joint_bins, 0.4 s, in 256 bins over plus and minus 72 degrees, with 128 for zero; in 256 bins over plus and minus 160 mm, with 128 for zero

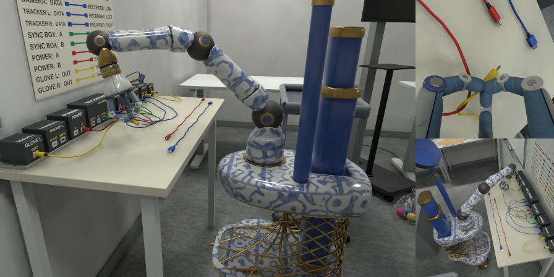R joints 0 41 41 60 -12 102 -75, 491 207 875, -35 4 -94, -32 93 16, 2, tips 0 -10 132, 6 3 129, -8 6 133. Torso joints 301. Base. Camera 74 1070 1156, 18 -92 -35, -98 -19 1

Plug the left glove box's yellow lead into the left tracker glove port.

129 128 124 127 139 123 152 0 128 130 127 126 127 127 130 127 127 128 128 128 128
